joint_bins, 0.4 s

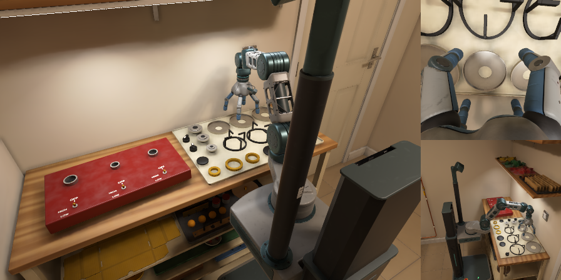R joints 28 -15 31 78 -1 72 -60, 643 -173 92, 0 0 -100, 67 74 0, 151, tips 0 -85 157, 85 0 158, 0 85 158, -85 0 158. Torso joints 553. Base. Camera -333 493 711, 74 -36 -57, -46 -89 -3

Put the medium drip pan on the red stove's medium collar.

129 134 146 117 129 122 128 242 128 128 128 128 128 128 128 128 128 128 128 128 128 128 128 128
